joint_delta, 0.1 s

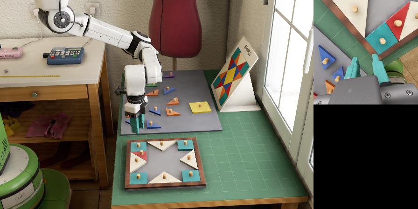R joints -30 62 98 116 -61 -95 -57, 617 -204 809, 0 0 -100, -49 -87 0, 30. Torso joints 400. Base. Camera 652 -1467 1652, 3 86 -51, 100 -5 -3

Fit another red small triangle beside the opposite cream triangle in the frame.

R401514540553499508524500
